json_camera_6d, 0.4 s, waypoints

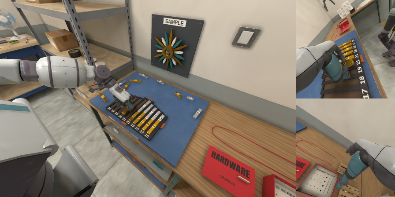R 606 206 217, 0 72 70, 63 -54 56, 119, tips 21 -14 152, 30 130 154, 6 130 155. L -137 68 715, 12 74 66, -90 -20 39, 5, tips 25 -39 133, 27 -74 135, 9 -55 79. Base. Head 39 44. Camera 619, 0 -72 -70
{"right": {"position": [0.606, 0.206, 0.217], "rotation": [-0.779, -0.437, 0.449, 0.627, -0.545, 0.557], "gripper": 0.119, "thumb": [0.021, -0.014, 0.152], "index": [0.030, 0.130, 0.154], "middle": [0.006, 0.130, 0.155]}, "left": {"position": [-0.137, 0.068, 0.715], "rotation": [-0.423, 0.639, -0.643, -0.898, -0.204, 0.389], "gripper": 0.005, "thumb": [0.025, -0.039, 0.133], "index": [0.027, -0.074, 0.135], "middle": [0.009, -0.055, 0.079]}, "base": [0.000, 0.000, 0.000], "head": [0.678, 0.774]}

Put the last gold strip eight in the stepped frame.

{"right": {"position": [0.606, 0.206, 0.217], "rotation": [-0.779, -0.438, 0.448, 0.627, -0.545, 0.557], "gripper": 0.119, "thumb": [0.021, -0.014, 0.152], "index": [0.030, 0.130, 0.154], "middle": [0.006, 0.130, 0.155]}, "left": {"position": [-0.119, 0.087, 0.721], "rotation": [-0.580, 0.571, -0.581, -0.807, -0.308, 0.504], "gripper": 0.000, "thumb": [0.025, -0.044, 0.131], "index": [0.028, -0.069, 0.133], "middle": [0.009, -0.055, 0.079]}, "base": [0.000, 0.000, 0.000], "head": [0.677, 0.774]}
